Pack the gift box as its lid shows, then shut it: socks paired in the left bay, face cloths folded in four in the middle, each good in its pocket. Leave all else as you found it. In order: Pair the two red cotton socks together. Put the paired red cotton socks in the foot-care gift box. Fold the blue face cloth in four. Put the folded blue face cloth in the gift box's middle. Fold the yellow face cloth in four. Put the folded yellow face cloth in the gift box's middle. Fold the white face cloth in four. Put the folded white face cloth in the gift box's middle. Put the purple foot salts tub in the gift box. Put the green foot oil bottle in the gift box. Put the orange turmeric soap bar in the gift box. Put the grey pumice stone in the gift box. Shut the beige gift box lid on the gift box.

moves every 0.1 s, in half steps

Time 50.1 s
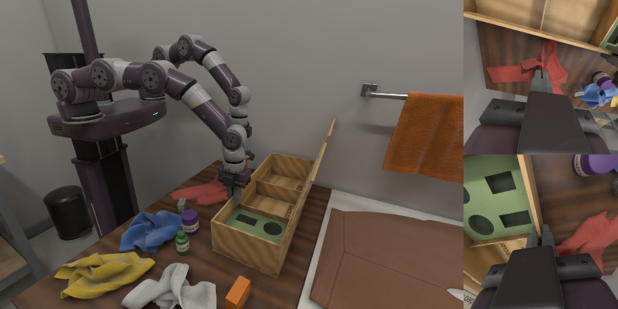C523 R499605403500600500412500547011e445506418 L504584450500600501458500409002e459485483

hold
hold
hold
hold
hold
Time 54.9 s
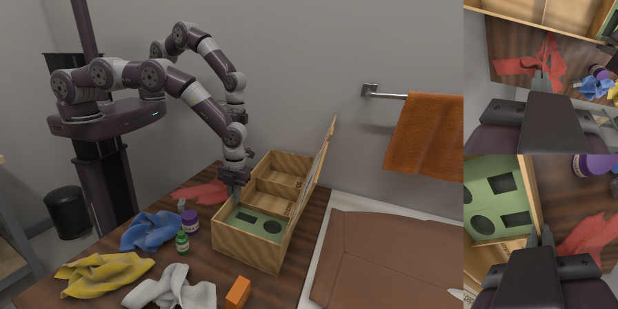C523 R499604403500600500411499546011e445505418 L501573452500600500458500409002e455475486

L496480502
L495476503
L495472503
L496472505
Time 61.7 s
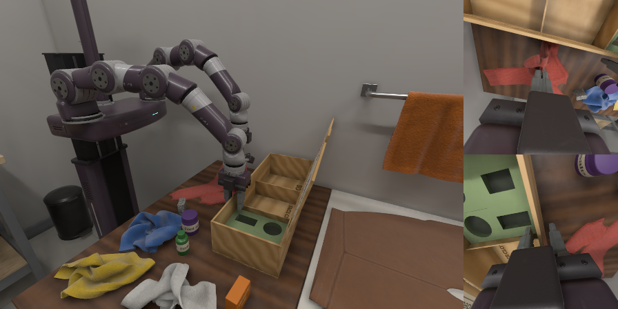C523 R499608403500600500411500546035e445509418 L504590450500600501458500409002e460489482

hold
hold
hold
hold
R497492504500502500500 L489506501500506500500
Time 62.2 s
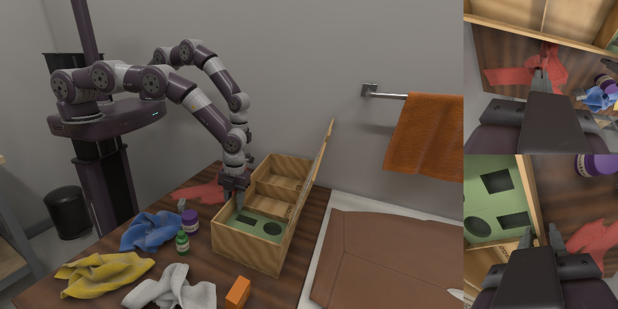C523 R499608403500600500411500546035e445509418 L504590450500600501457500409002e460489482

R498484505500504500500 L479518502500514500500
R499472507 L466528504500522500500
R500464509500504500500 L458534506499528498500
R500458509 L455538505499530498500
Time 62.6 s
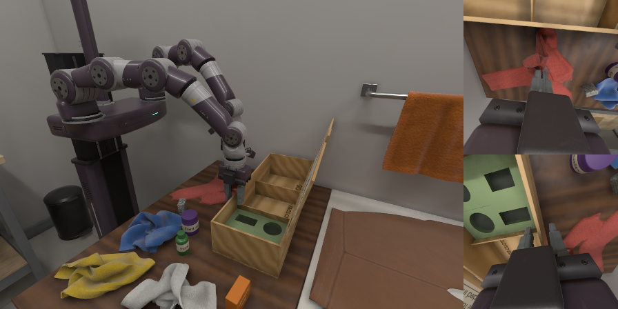C523 R499603404500600500413500549035e445505418 L497597450500600500443501418002e458489481

R498458510500502500500 L453538505500530500500
R500458509500502500500 L454538504500530500500
R500462509500504500500 L457536504498528501500
R499468507 L463530503498524501500
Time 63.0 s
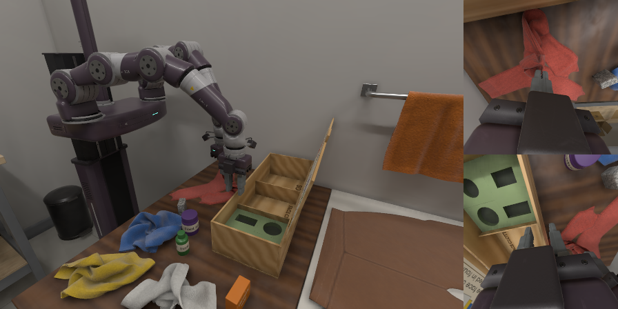C523 R499595406500600500414500551035e444498420 L488605451500600500427500432002e456491479

R498478505 L475520504500516500500
R499486503 L488508502
L494502501500502500500
hold
hold
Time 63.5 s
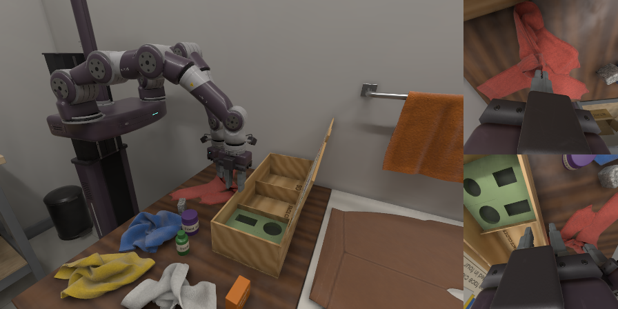C523 R499593406500600500414500551035e444496420 L486607451500600500424500435002e455492478

L499498503
L497498504 B501500499
L495498507 B503500497
L490498512500498500500 B505500495
L490498516500496500500 B507501493
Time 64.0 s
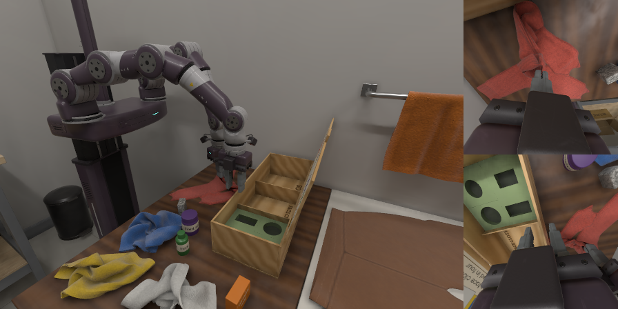C523 R500592405500600500414500551035e444496419 L486607451500600500423500436002e456491477

L488498520500496500500 B509501491
L483498524500496500500 B511501489
L480498526500496500500 B513501487
L479498529500496500500 B514501486
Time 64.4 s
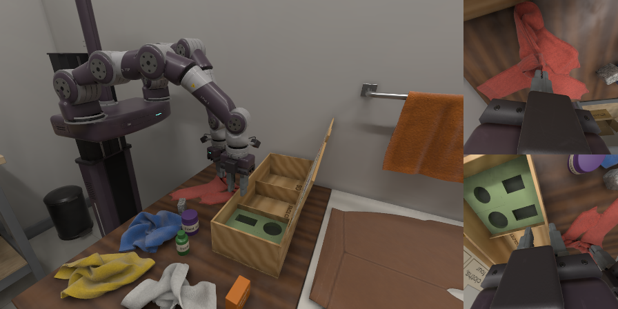C523 R501592400500600500416500554035e446496416 L486607451500600500424500436002e460489475

L478500532500494500500 B515501485
L476500533500494500500 B515501485
L475498534500494500500 B516502484
L475498534500494500500 B516502484
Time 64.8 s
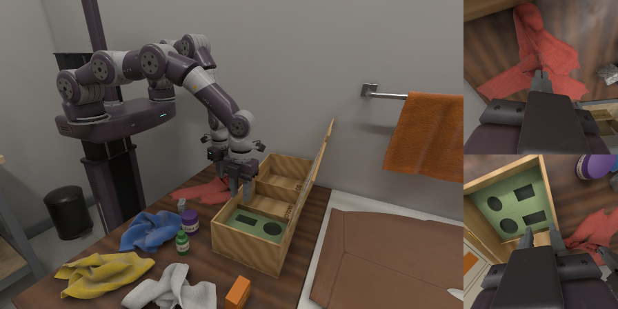C523 R504593392500600500418500558035e449496411 L486607451500600500423500436002e465486472

L476498535500494500500 B517501483
L477500534501494502500 B516501484
L476498531501494502500 B515501484
L477498530500494500500 B515501485
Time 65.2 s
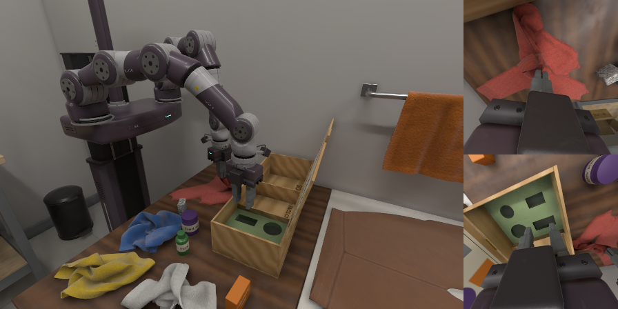C523 R505593384500600500421499561035e452496405 L486607450500600500423500436002e470483467

L479498529500494500500 B514501487
L482498525500496500500 B512501488
L483500524500496500500 B510501489
L487498518 B509501491
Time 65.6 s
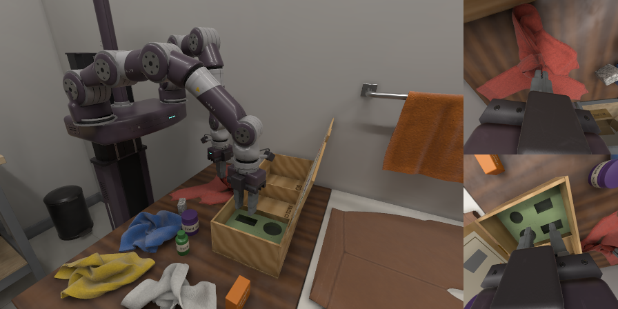C523 R507593378500600500423499564035e454496401 L486607450500600499423500436002e474482464

L488498515502498499500 B507501493
L492498511 B505500495
hold
hold
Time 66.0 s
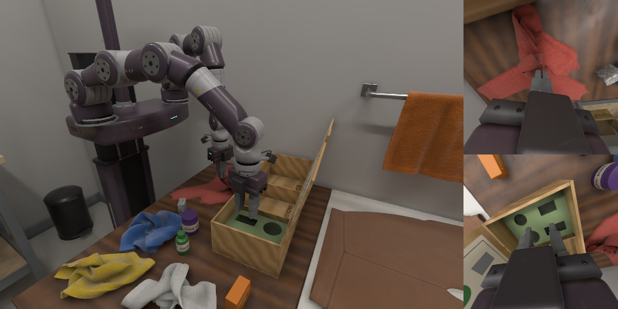C523 R507593375500600500424500565035e455496399 L486607450500600500423500436002e475481462

hold
hold
hold
hold
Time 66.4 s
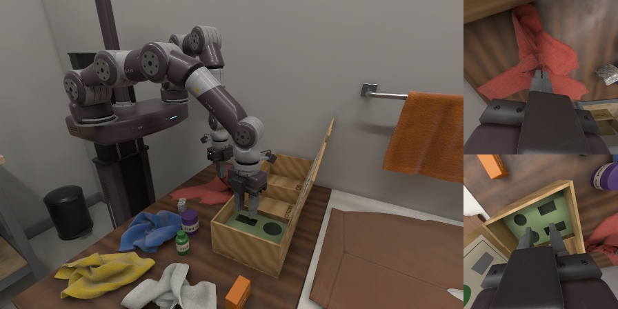C523 R507592375500600500424500565035e455496399 L486607450500600500423500436002e475481462

hold
Re502502499 Le492504511
Re502500499 Le483508520
Re502500499 Le481510524
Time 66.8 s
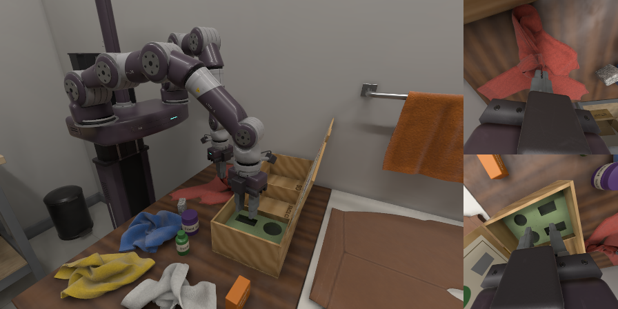C523 R507593375500600500424500565035e455496399 L486607450500600500423500436002e473482464

Re504502498 Le481510524
Re504504498 Le481512524
Re503504501 Le479514525
R499498503e500502500 Le479516525
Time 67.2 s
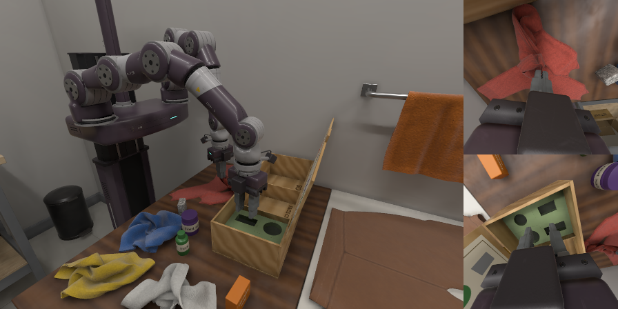C523 R507592375500600500424500565035e455496399 L486607450500600500423500436002e469484469

R500498518500498500500 L498500501
R508496537500496500500 L496502500500498500500
R514496556500494500500 L492506502500496500500
R517498568500492500500 L489508501500494500500
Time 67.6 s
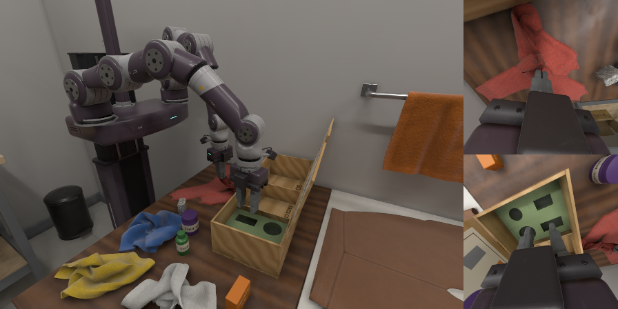C523 R509592382500600500423499563035e456495403 L485608450500600500424501435002e467486471

R519498576500490500500 L488508502500494500500
R518496577500490500500 L489506501500494500500
R518498577500490500500 L489508501498494501500
R519498578499490498500 L491508500
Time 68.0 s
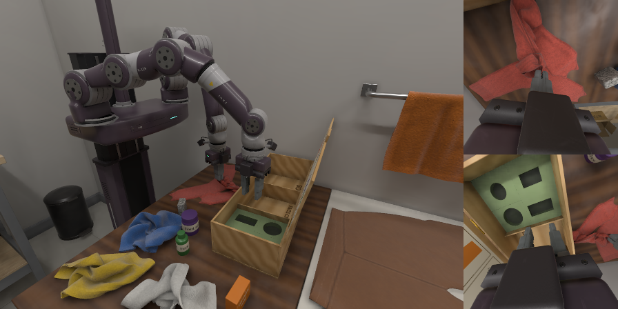C523 R513592397499600500418500558035e459494412 L483610450500600500427500432002e467487470

R516500578499490498500 L491508500500496500500
R512500575502492499500 L488508499500494500500
R509502577502492499500 L487510500500492500500
R507504578500494500500 L487512500500492500500
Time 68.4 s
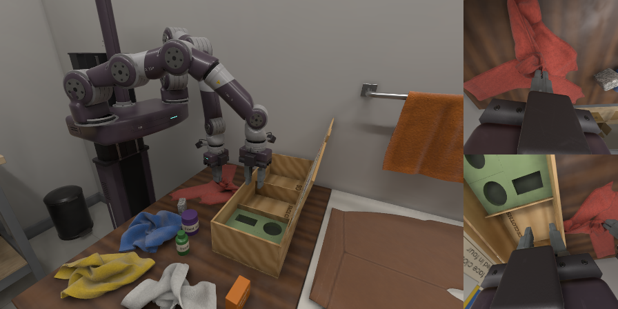C523 R516593413500600500415500552035e461494421 L481612450500600500430500429002e466489469

R502506578500494500500 L487512500500494500500
R500508577502494499500 L487510500500494500500
R500508577502494499500 L487510500498494501500
R500508577500494500500 L487512500498494501500
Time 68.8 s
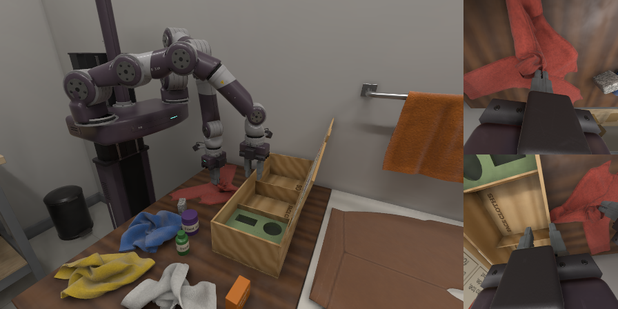C523 R517594427500600500413500549035e462495430 L479614450500600500433500426002e465491468

R498506564500494500500 L488508499500494500500
R498504544 L493504499
R498500522 L495502498500498500500
hold
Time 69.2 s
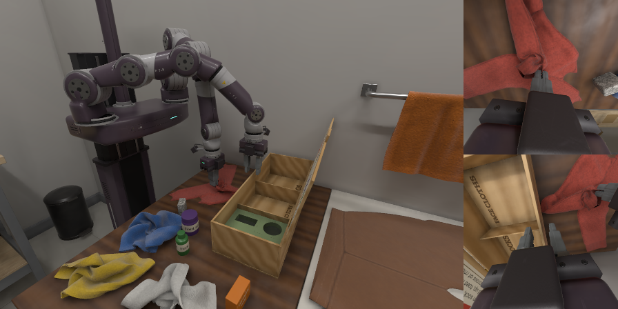C523 R517596439500600499411500546035e462496436 L478616450500600500435500424002e465492467

R498498501
hold
R497500499
R497508499
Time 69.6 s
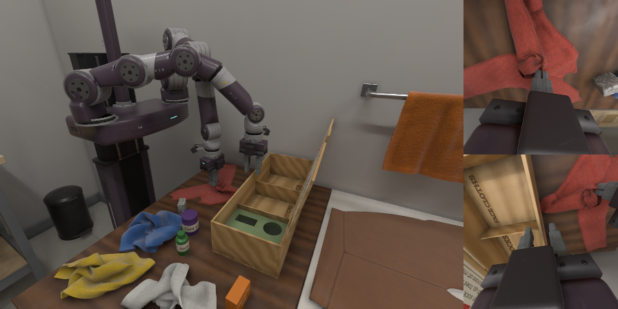C523 R517596439500600500411500546035e462496436 L478616450500600500436500424002e465492467

R497514499 L498498501
hold
hold
hold
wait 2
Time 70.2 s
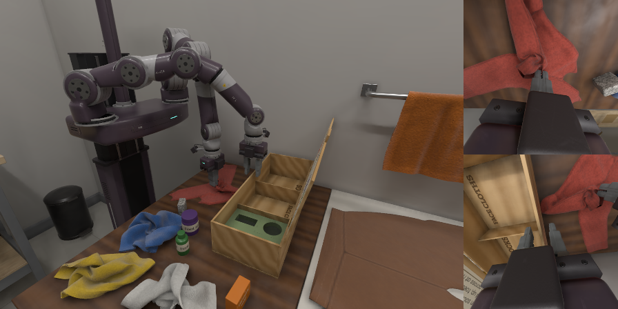C523 R517598439500600500411500546035e463498436 L478616450500600500436500424002e465492467

hold
R499500498
hold
R497498499
hold
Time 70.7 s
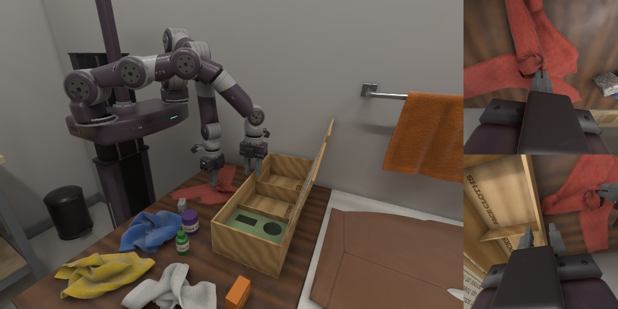C523 R517598439500600500411500546035e463498436 L478616450500600500436500424002e465492467

hold
R498498501500500500466
hold
hold
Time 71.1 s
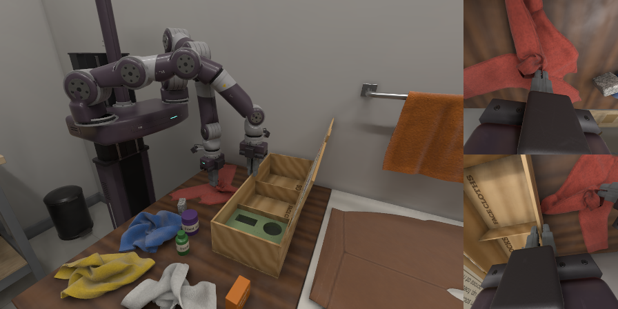C523 R517598439500600500411500546006e463498436 L478616450500600500436500424002e465492467

hold
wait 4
L490498503
L484498504
Re500502500 L481498503e485502506
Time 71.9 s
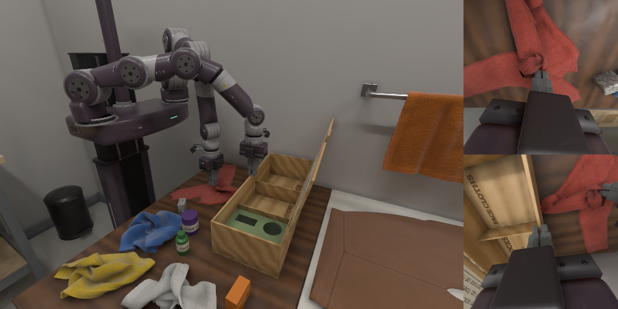C523 R517598439500600500411500546006e463498436 L476616450500600500436500424002e464492467

L481498503e486502507
L480498504e487500505
L480498504
L480500504
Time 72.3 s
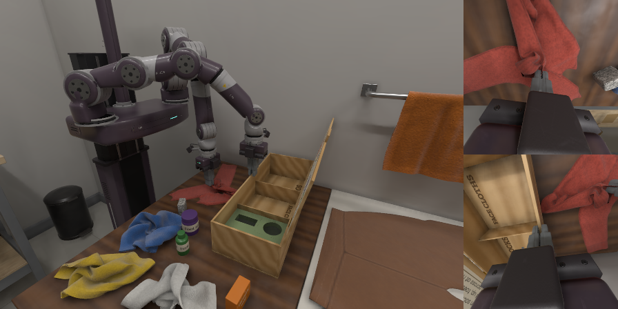C523 R517598439500600500411500546006e463498436 L473616451500600500436500423002e461492468

L480498504
Re501502502 L479498507e487500505
L480498506
L484498504
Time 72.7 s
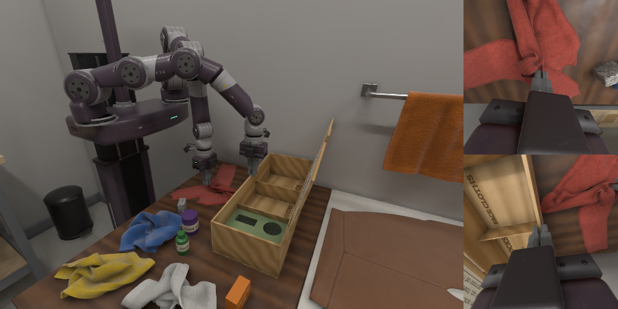C523 R517598439500600500411500546006e463498436 L470616451501600499436500424002e459492468

hold
L493500504
hold
hold
L489498506
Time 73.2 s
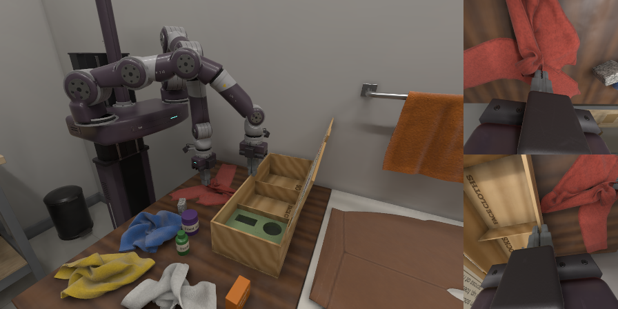C523 R517598439500600500411500546006e463498436 L469616451501600499436500424002e458492468

L485498506
L482498505
L480498506
L481500508
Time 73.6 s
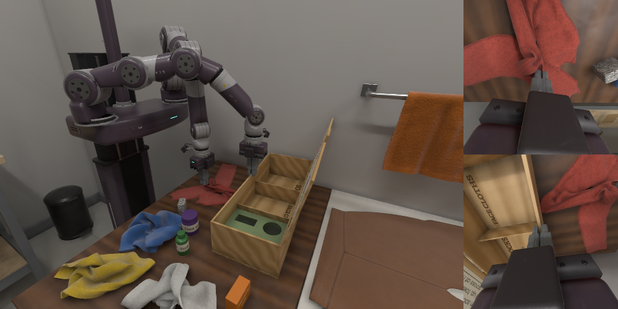C523 R517598439499600500411499546006e463498436 L468616452501600499436500423002e457491468

L481500508
hold
hold
hold
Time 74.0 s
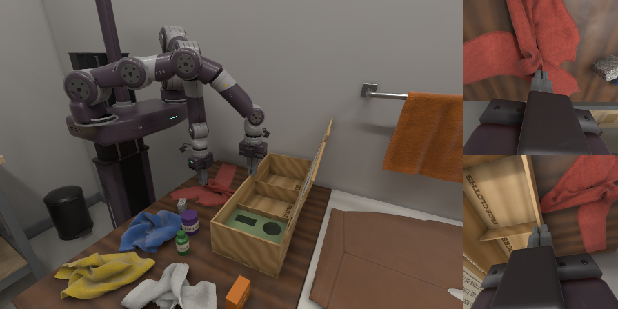C523 R516598439499600500411499546006e463498436 L466616452501600499436500423002e456491468

hold
L486498507
L481498508
L480498508
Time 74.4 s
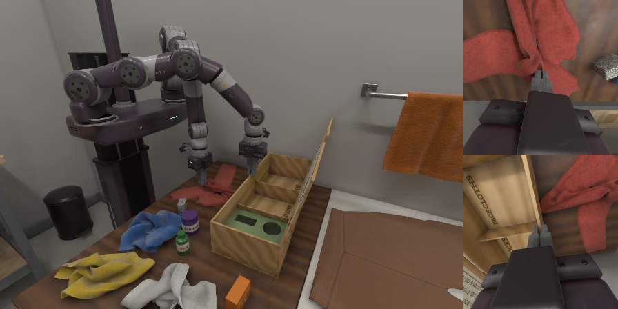C523 R516598439499600500411499545006e463498436 L465616452501600499436500423002e456491468

L478500509
L478500509
L478500509
hold
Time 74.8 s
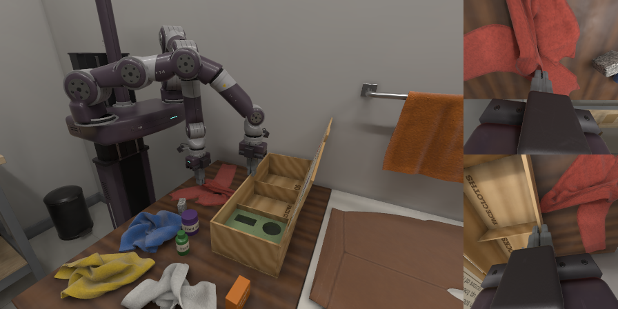C523 R516598439499600500411499545006e463498436 L463616452501600499436500423002e455491468

hold
L488498507
hold
hold
L484500508
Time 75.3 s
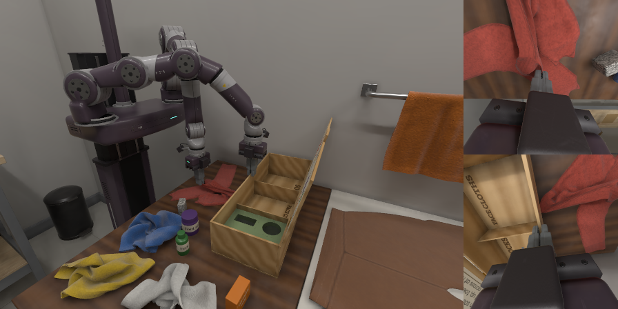C523 R516598439498600500411499545006e463498436 L463616452501600499436500423002e455491467

L478500509
L476498510
R506498499 L476498510
R506498499500502496500 L476498510
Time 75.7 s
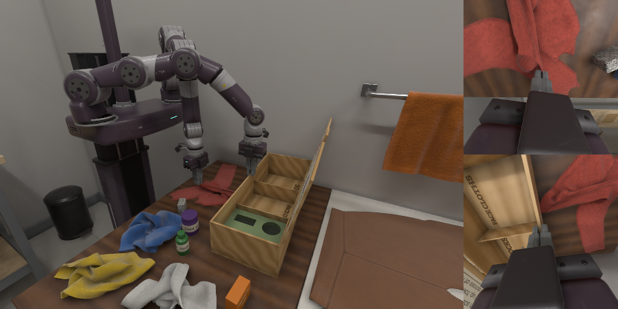C523 R516598439498600500411498545006e463498436 L461616453501600499436500423002e453491467

L476498510
hold
hold
hold
hold
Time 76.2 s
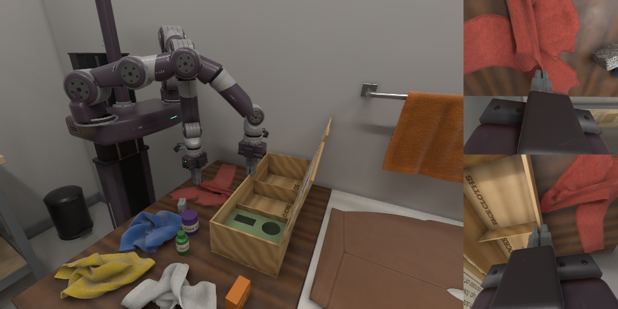C523 R515598439498600500411498545006e463497436 L460616453501600498436500423002e453490467

L482500509
L478500509
L474498511
L474498511
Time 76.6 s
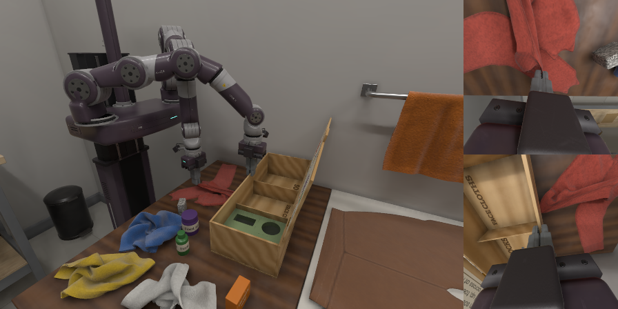C523 R515598439497600500411498545006e463497436 L459616453501600498436499423002e452490467

L474498511
L476498510
hold
L496500500
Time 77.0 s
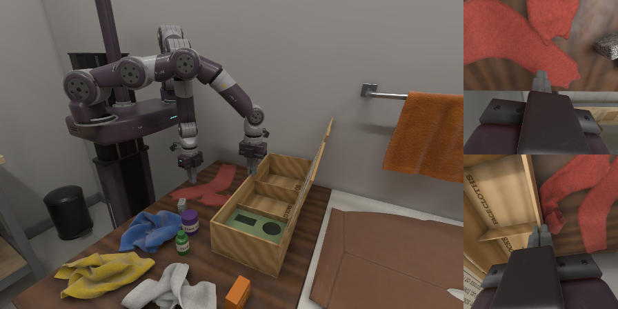C523 R516598439500600500411500546006e463498436 L455616455500600500436500423000e450490467

hold
hold
R498498501500500500500
hold
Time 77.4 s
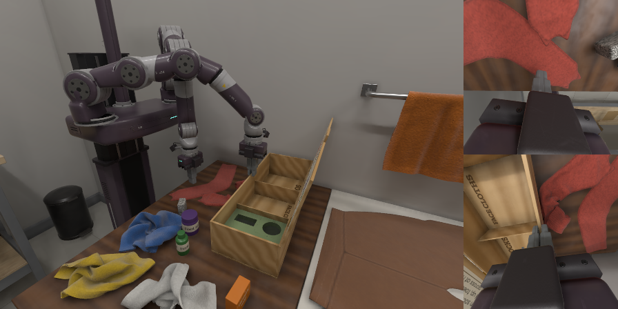C523 R516598439499600500411500546006e463498436 L455616455500600500436500423000e450490467

hold
hold
hold
R497498499500500500528
hold
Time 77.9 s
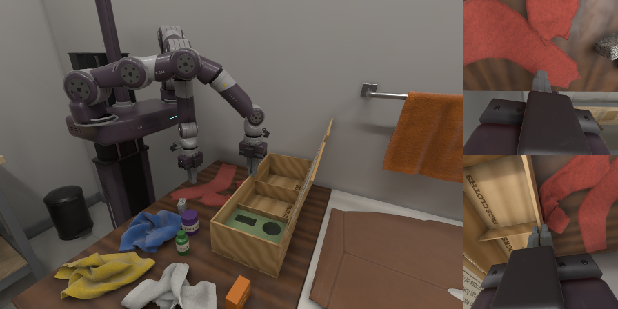C523 R516598439499600500411500546020e463498436 L455616455500600500436500424000e450490467

hold
hold
R498498501
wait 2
R497494499 L507488514500508500510
R496488497500500500504 L519476528500516500511
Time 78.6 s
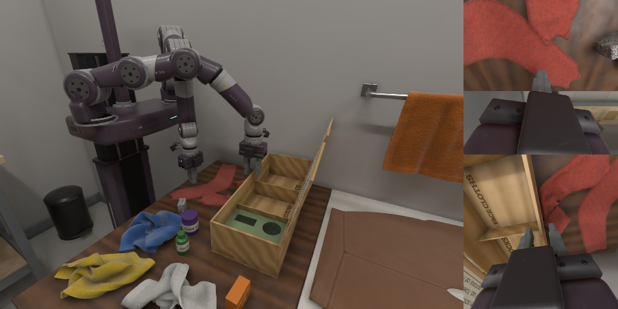C523 R516598439499600500411499546034e463498436 L456616456500600500434500425006e450489468

R495482496 L529464543499526498500
R494480497 L538458550499532498508e524460551
R493480495499500498500e499488498 L542456555502534499500e525460552
R488482495501500497508e494478497 L547456555502534499504e529460550
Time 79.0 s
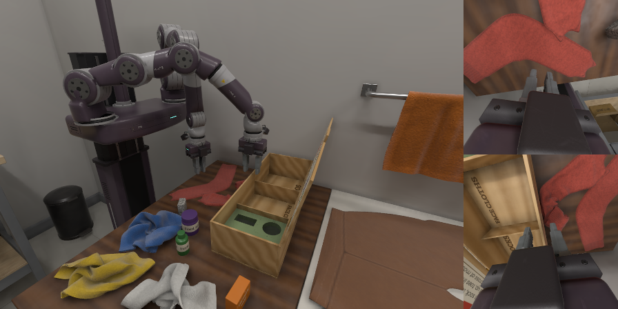C523 R516594438500600500411500546038e462494436 L463608465500600499420499440019e455482477

R474488493502496499500 L550460548502536499500e527468547
R461490491500490500508 L555462541502536499503
R449502488498486501500 L560468536502536499500
R444506489500486500507 L562470533501536497504
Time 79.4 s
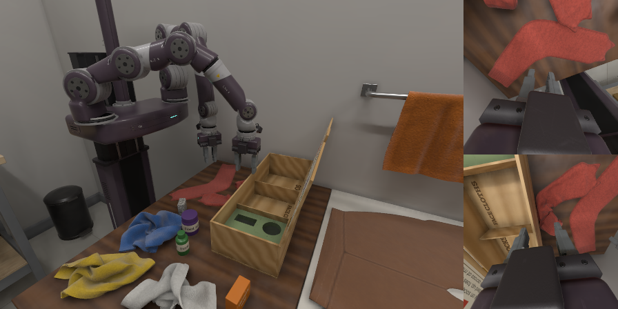C523 R509593437500600500408500540054e460487435 L474600474499600499407499463026e461475487

R443506489500486500500 L565470529503536496500
R441508490500486500508 L565472529504536498503
R443512491500484500500 L564474523504536498500
R451516492501486502500 L563476512502536499500
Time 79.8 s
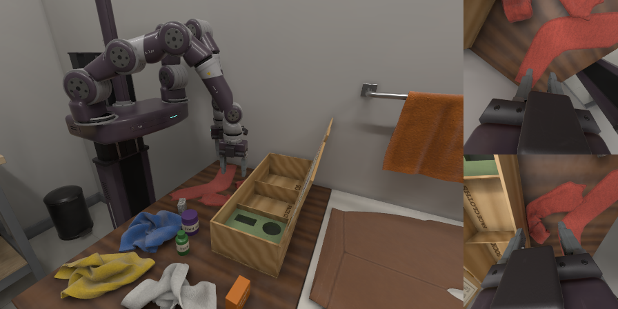C523 R497595435501600500405501530069e457481433 L488595479500600499401500488033e466472493

R456520494499488503500 L565480495502536499500
R461524495498488501500 L568482480501534497500
R470528498500490500500 L567486465501532497500
R472530499500492500500 L563490453501532497500
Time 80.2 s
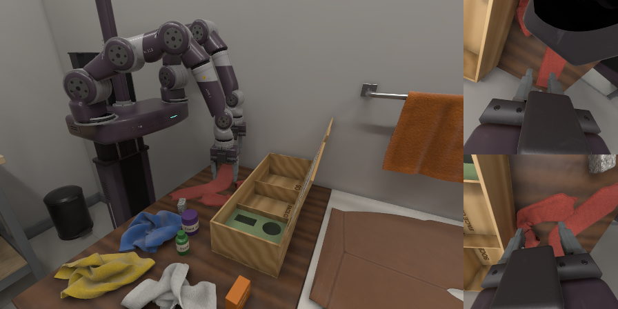C523 R490601434500600500402500522069e457482433 L502591476500600500401500513033e471473492

R474532498500492500500 L562492447502530499500
R477532499500490500500 L562492445500530500500
R478534500500492500500 L562492445499530498500
R479532502500492500500 L559492449499528498500
